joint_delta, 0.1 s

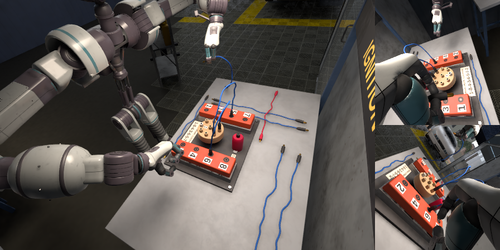R joints 42 86 -51 121 125 -37 -90, 497 -302 191, 40 22 -89, -3 97 23, 6, tips 24 39 133, 26 77 135, 8 54 93. L joints 122 81 -108 136 110 -59 -17, 402 229 342, -8 0 -100, -37 93 3, 0, tips 24 -44 132, 27 -73 135, 9 -56 78. Torso joints 563. Base. Camera 799 -596 807, -43 57 -70, 87 48 -14

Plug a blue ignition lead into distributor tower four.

R501503502502504501497499t500500500i500500500m500500500 L502430454506448575474500t506471482i506527482m500500500 T499 B500500500
